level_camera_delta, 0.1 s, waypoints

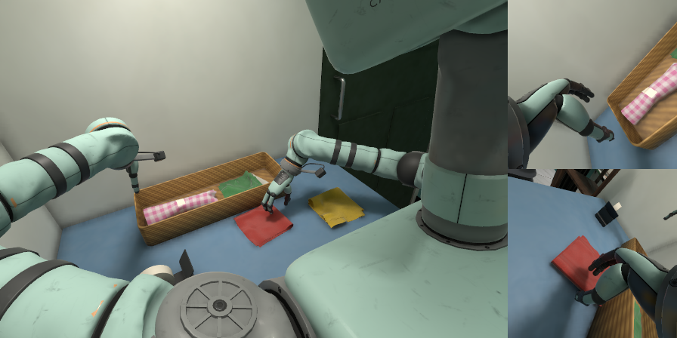R 29 551 608, -4 100 3, -85 -2 -53, 44, tips 13 11 105, 17 68 105, 3 67 105. L -333 368 543, -15 98 12, 42 17 -89, 68, tips 13 1 105, 18 -80 105, 3 -80 105. Base. Camera 1370, -5 56 83, 100 8 0

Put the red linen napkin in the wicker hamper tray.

R500505500501500501493t500504500i500498500m500498500 L500500500500500500501t500500500i500500500m500500501 B500500500
